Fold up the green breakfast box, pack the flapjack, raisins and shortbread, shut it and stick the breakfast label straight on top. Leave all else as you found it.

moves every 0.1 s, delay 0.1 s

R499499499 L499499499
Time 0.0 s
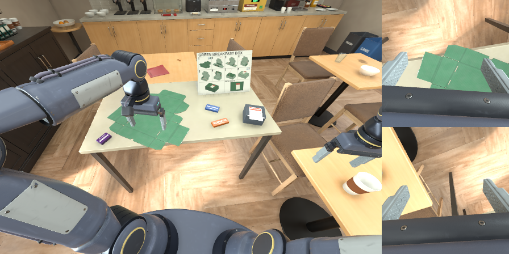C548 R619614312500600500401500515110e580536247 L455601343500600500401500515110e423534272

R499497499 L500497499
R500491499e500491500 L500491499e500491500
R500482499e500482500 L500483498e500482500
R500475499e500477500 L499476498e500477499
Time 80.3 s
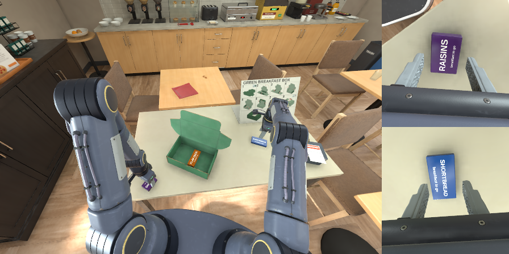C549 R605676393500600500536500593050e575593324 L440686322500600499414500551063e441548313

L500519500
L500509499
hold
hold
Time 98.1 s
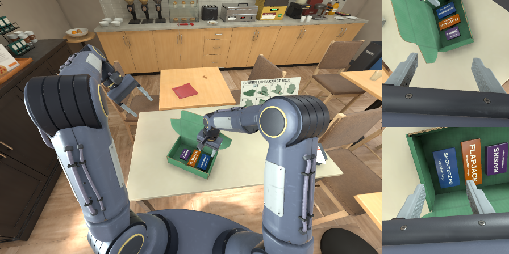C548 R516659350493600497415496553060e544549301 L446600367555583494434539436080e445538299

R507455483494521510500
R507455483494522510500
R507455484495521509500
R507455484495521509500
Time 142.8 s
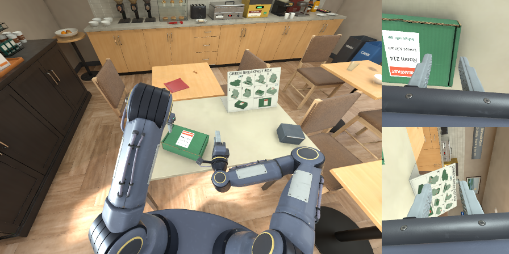C548 R527640364504500600500400500040e599618314 L458654385501600500407501538040e470555318

L453483520
L469489512
L488496504
L500499499500500501500
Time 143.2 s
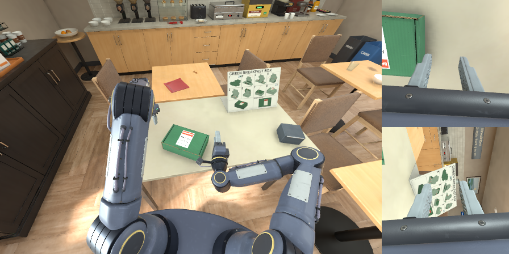C548 R527640364504500600500400500040e600618314 L440648392501600500407501538040e459557323

hold
hold
hold
hold
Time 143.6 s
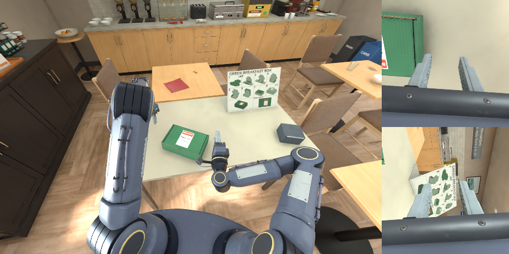C548 R527640364504500600500400500040e599618314 L439648392500600500407500538040e459557323

hold
hold
hold
hold
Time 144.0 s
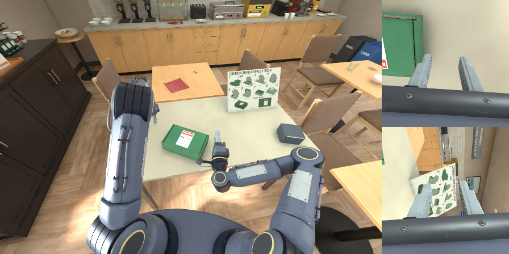C548 R527640364504500600500400500040e599618314 L439648392500600500407500538040e459557323

hold
hold
hold
hold
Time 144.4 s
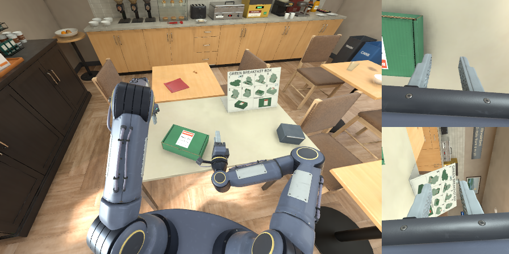C548 R527640364504500600500400500040e599618314 L439648392500600500407500538040e459557323

done
